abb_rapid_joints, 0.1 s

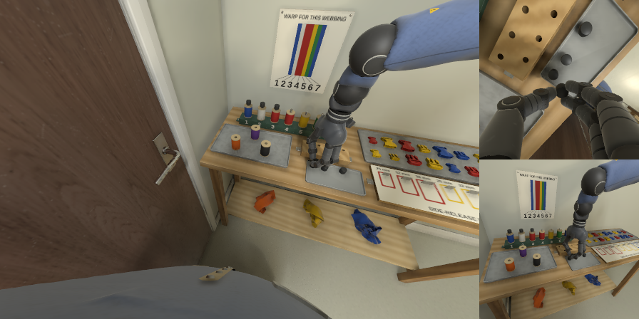R joints 126 33 -123 127 -63 17 -33, 600 -141 74, -1 0 -100, -85 -53 1, 9, tips 0 -15 176, 15 20 178, -15 14 177. Torso joints 589. Base. Camera 129 16 541, 63 19 -76, 28 -96 -1
MoveAbsJ [125.8,33.0,-122.7,127.2,-63.4,17.4,-32.8], vmax, fine, tool0;
g_MoveTo 9.5;
Set_thumb [0.0,-15.2,175.6];
Set_index [15.2,19.6,177.9];
Set_middle [-15.2,13.9,177.3];
Set_torso [588.9];
Set_base [0.0,0.0,0.0];

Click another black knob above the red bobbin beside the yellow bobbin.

MoveAbsJ [125.7,29.8,-121.9,120.5,-64.6,21.3,-30.0], vmax, fine, tool0;
g_MoveTo 0.0;
Set_thumb [0.0,2.5,167.8];
Set_index [15.2,3.0,171.3];
Set_middle [-15.2,-0.1,171.2];
Set_base [0.0,-0.1,0.0];
